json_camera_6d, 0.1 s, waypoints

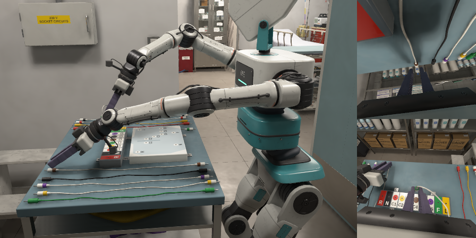R -290 -8 1261, -49 86 12, -7 -18 98, 13. L -427 147 1092, -82 56 15, 5 33 -94, 22. Base. Camera 523, -2 -95 -32
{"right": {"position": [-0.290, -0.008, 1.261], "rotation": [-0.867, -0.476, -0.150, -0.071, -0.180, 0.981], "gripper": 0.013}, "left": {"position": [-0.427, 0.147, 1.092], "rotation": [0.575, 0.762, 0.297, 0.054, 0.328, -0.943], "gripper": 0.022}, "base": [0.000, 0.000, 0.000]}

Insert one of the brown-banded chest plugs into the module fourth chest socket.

{"right": {"position": [-0.251, 0.054, 1.246], "rotation": [-0.841, -0.451, -0.299, -0.167, -0.310, 0.936], "gripper": 0.000}, "left": {"position": [-0.427, 0.146, 1.092], "rotation": [0.575, 0.762, 0.297, 0.053, 0.328, -0.943], "gripper": 0.022}, "base": [0.000, 0.000, 0.001]}
